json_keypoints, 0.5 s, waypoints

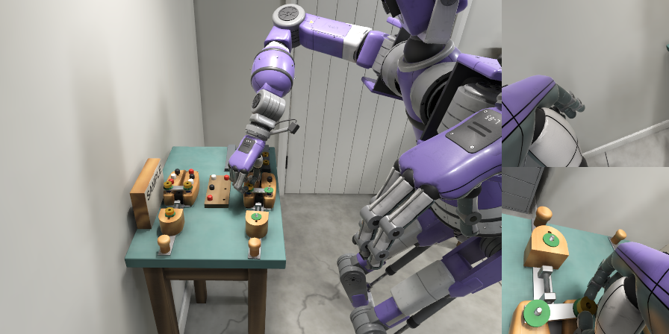R 452 -31 51, -1 0 -100, 61 79 -1, 6, tips 17 31 105, 19 60 107, 7 44 71, -10 40 64. L 269 441 332, 0 0 -100, -98 -18 0, 96, tips 15 12 123, 21 -106 124, 4 -106 125, -13 -107 122. Base. Camera 438 709 573, 1 -85 -52, -100 -1 0
{"right": {"points": [453.4, -31.1, 170.7, 444.6, -41.6, 50.8, 460.2, -21.4, 50.7], "thumb": [16.8, 31.3, 105.5], "index": [18.9, 59.8, 107.1], "middle": [6.6, 43.9, 71.4], "ring": [-9.7, 40.3, 63.9]}, "left": {"points": [269.9, 440.9, 451.9, 212.3, 430.7, 332.2, 326.4, 451.1, 331.6], "thumb": [15.1, 12.0, 123.1], "index": [21.1, -105.7, 124.2], "middle": [4.0, -106.2, 125.3], "ring": [-12.5, -106.9, 121.5]}, "base": [0.0, 0.0, 0.000]}

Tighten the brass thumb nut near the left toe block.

{"right": {"points": [451.3, -31.5, 168.3, 440.9, -30.7, 48.4, 460.8, -32.3, 48.3], "thumb": [19.8, 51.3, 95.5], "index": [21.9, 39.7, 95.1], "middle": [6.6, 44.0, 65.7], "ring": [-9.7, 40.3, 58.2]}, "left": {"points": [269.7, 441.2, 452.0, 212.1, 431.0, 332.2, 326.4, 450.6, 331.8]}, "base": [0.3, 0.2, 0.000]}
